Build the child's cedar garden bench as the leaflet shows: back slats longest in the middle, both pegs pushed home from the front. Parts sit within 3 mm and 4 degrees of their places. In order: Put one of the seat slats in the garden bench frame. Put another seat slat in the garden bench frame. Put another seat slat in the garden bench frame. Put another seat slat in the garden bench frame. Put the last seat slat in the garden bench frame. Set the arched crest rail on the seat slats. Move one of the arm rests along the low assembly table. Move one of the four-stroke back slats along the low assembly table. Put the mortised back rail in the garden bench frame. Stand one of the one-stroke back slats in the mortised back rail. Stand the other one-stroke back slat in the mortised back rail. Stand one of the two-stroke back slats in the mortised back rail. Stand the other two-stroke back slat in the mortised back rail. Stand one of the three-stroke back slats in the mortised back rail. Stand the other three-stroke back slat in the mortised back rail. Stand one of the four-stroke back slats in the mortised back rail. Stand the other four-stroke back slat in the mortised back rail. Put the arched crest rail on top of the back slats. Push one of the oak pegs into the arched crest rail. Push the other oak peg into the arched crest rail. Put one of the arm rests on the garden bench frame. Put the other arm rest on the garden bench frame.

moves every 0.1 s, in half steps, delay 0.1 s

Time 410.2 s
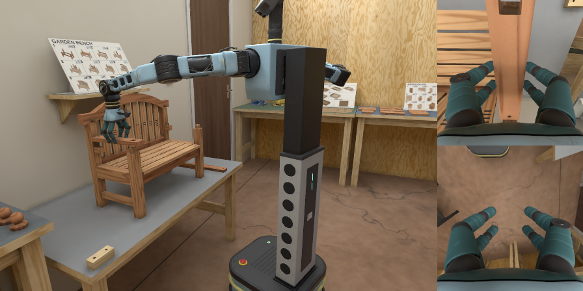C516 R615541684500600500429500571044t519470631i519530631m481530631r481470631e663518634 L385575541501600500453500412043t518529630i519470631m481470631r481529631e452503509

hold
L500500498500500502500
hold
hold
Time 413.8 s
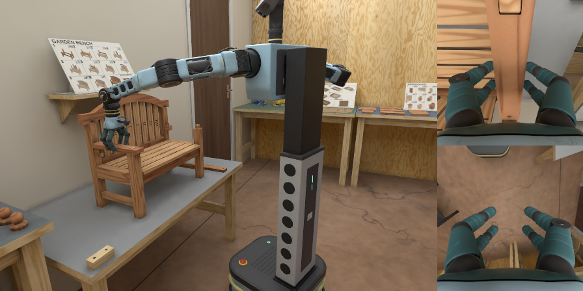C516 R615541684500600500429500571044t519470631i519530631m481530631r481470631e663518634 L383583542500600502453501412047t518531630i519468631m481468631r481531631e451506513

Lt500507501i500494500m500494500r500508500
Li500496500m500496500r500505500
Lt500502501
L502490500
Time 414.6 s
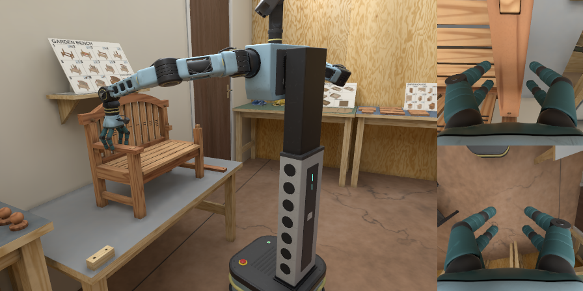C516 R615541684500600500429500571044t519470631i519530631m481530631r481470631e663518634 L383580542499600502453501412061t518538631i519462631m481462631r481538631e451505512

L571458556499494498500
L597492576499492498500
L613524588497490497500
L615544586499490498500
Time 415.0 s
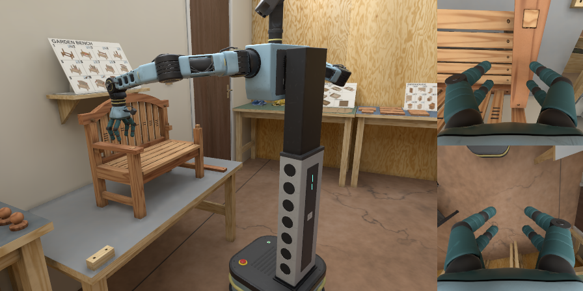C516 R615541684500600500429500571044t519470631i519530631m481530631r481470631e663518634 L391573549499600501455501411061t518538631i519462631m481462631r481538631e453502506

L606554574501490496500
L588550555505492497500
L558536534
hold
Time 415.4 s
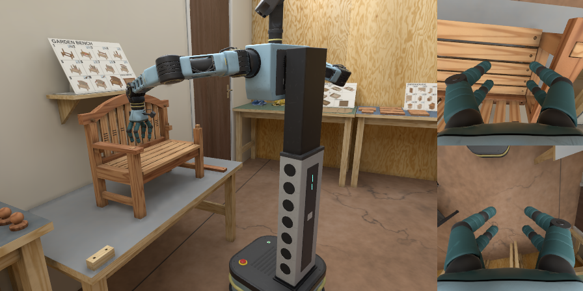C516 R615541684500600500429500571044t519470631i519530631m481530631r481470631e663518634 L407580561500600500460500409061t518538631i519462631m481462631r481538631e454504504

hold
hold
hold
hold
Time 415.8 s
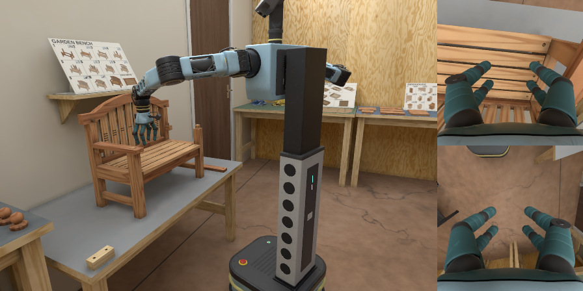C516 R615541684500600500429500571044t519470631i519530631m481530631r481470631e663518634 L411582563501600502460502408061t518538631i519462631m481462631r481538631e454504504

L502498499 B501499500
B503494499
B507485497
B512475496
B517467494
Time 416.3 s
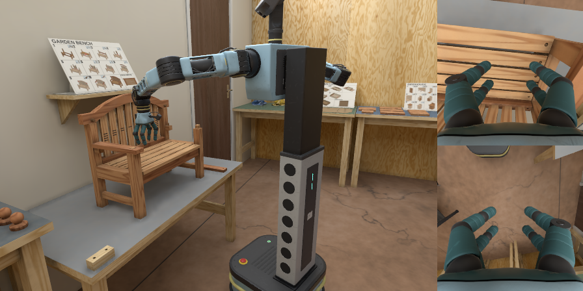C516 R616540686500600500430500571044t519470631i519530631m481530631r481470631e664518637 L411582565501600502460503408061t518538631i519462631m481462631r481538631e455504507

B521459493
B524452491
B527446491
B530442490
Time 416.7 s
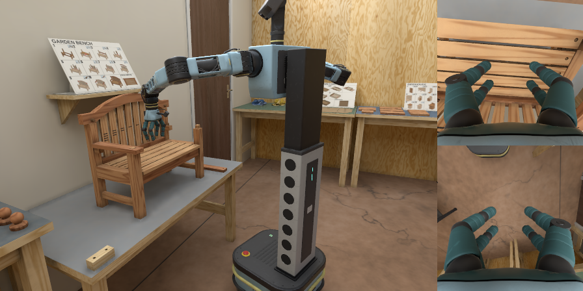C516 R624541703500600500431500572044t519470631i519530631m481530631r481470631e671518652 L417582586501600502458502409061t518538631i519462631m481462631r481538631e460504526

R502500500 B531438489
B532435488
B533434488
B533435489
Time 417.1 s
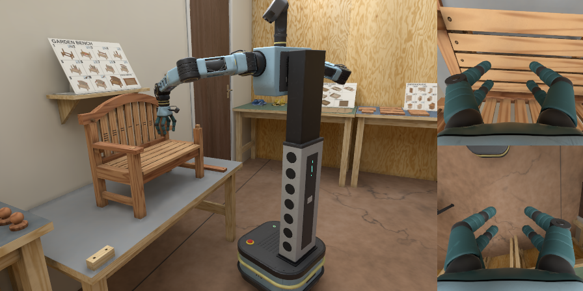C516 R635541724500600500433500574044t519470631i519530631m481530631r481470631e683518675 L425582613501600502456502410061t518538631i519462631m481462631r481538631e467504556

B531438489
B529441490
B527445490
B525451491
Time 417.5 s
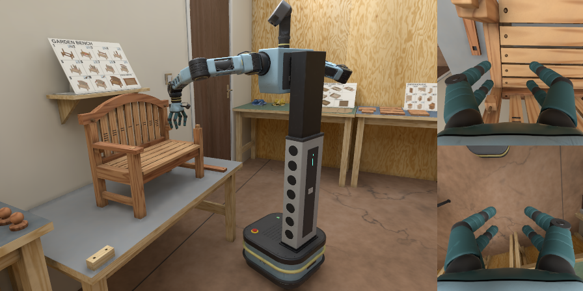C516 R652541753500600500436500577044t519470631i519530631m481530631r481470631e695518699 L438582650501600502453502412061t518538631i519462631m481462631r481538631e476504586

B521458492
B517466494
B513474496
B509483497
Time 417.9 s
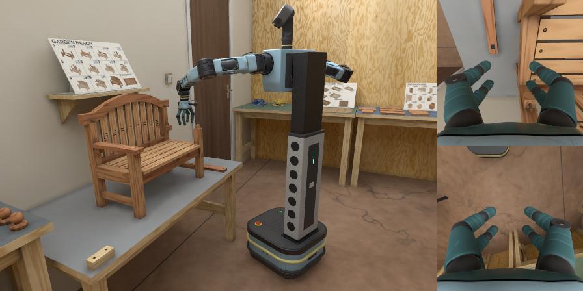C516 R663541771500600500437500578044t519470631i519530631m481530631r481470631e705518715 L447582672501600502451502413061t518538631i519462631m481462631r481538631e483504607

hold
hold
hold
hold
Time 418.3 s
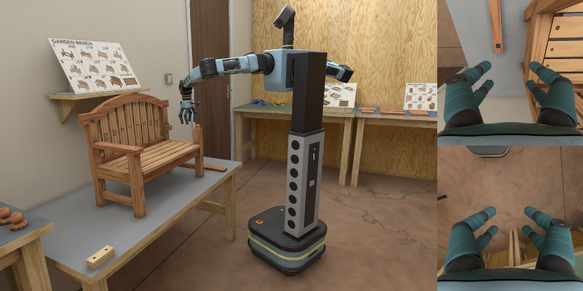C516 R665541774500600500438500578044t519470631i519530631m481530631r481470631e707518719 L449582677501600502450502413061t518538631i519462631m481462631r481538631e485504613

hold
hold
hold
hold
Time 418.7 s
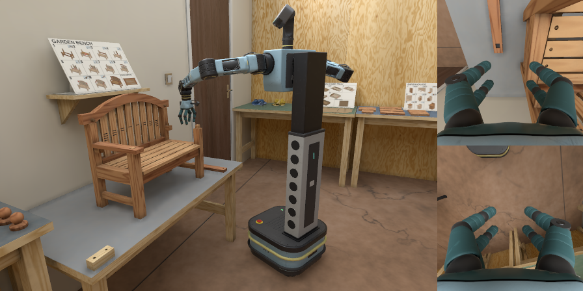C516 R664541774500600500438500578044t519470631i519530631m481530631r481470631e707518719 L448582676501600502450502413061t518538631i519462631m481462631r481538631e485504613

hold
hold
hold
hold
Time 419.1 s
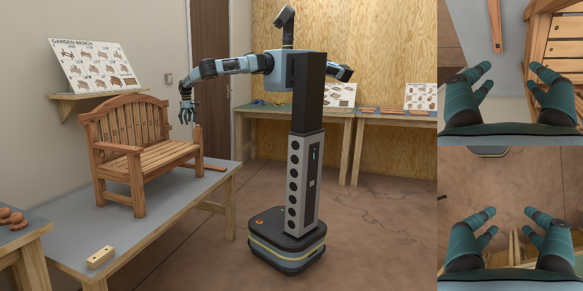C516 R665541774500600500438500578044t519470631i519530631m481530631r481470631e707518719 L448582677501600502450502413061t518538631i519462631m481462631r481538631e485504613

hold
hold
L510520502t500502500i500498500m500498500r500503500
L521546507
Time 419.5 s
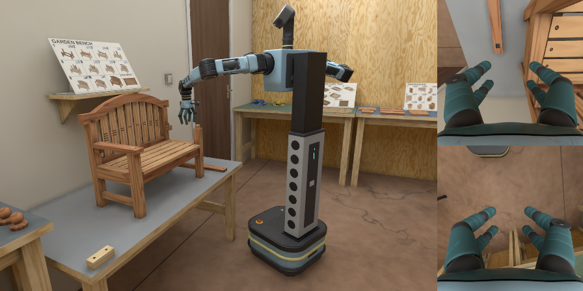C516 R665541774500600500438500578044t519470631i519530631m481530631r481470631e707518719 L448582677501600502450502413061t518538631i519462631m481462631r481538631e485504613

L534578514i500498500m500498500
L545602517
L555624519
L563638519501498502500
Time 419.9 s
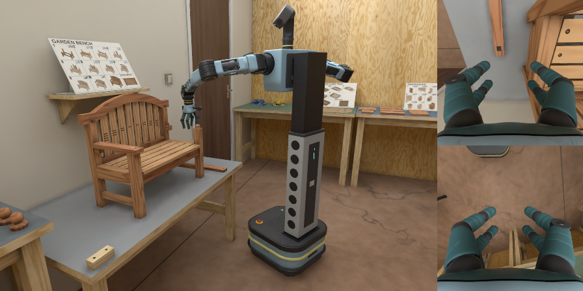C516 R665541774500600500438500578044t519470631i519530631m481530631r481470631e707518719 L452592678501600502450502413064t518540631i519460631m481460631r481540631e484507615

L572646517
L577648514500496502500e502558552
L580648510e505560559
L578646508498498500500
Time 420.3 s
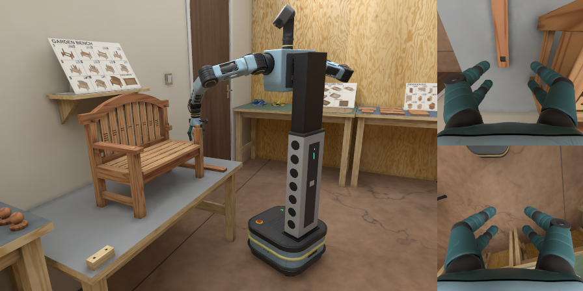C516 R665541774500600500438500578044t519470631i519530631m481530631r481470631e707518719 L460610681500600501451501413064t518540631i519460631m481460631r481541631e484515622

L569638504
L557626503500498502500
L541606501500498502500
L527584500
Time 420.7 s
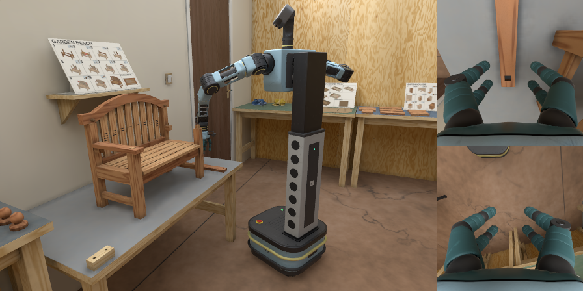C516 R665541774500600500438500578044t519470631i519530631m481530631r481470631e707518719 L472635683501600500452500412064t518540631i519460631m481460631r481541631e486525632

L515554499
hold
hold
hold
